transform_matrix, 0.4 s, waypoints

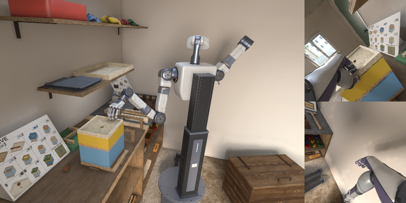R 412 -470 347, 0 0 -100, 100 0 0, 96, tips 15 -12 123, 21 106 124, 4 106 125, -13 107 122, -28 104 102. L -103 656 256, -30 26 -92, 68 -61 -40, 7, tips 15 -35 124, 18 -58 125, 4 -56 125, -12 -54 122, -28 -54 109. Base. Camera -1268 705 835, 90 -26 -36, -26 -97 5
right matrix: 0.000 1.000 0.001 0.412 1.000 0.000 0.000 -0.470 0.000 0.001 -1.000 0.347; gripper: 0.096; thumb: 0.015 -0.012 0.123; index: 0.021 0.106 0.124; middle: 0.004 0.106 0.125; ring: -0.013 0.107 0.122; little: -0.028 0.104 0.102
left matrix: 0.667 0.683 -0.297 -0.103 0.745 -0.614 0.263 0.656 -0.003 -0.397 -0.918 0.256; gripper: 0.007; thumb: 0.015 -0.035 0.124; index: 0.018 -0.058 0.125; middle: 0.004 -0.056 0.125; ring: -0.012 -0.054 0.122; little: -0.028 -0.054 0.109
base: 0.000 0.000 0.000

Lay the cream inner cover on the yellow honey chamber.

left matrix: 0.679 0.672 -0.296 -0.105 0.734 -0.625 0.266 0.653 -0.006 -0.398 -0.917 0.253; gripper: 0.000; thumb: 0.012 -0.049 0.119; index: 0.019 -0.047 0.121; middle: 0.004 -0.052 0.123; ring: -0.012 -0.052 0.121
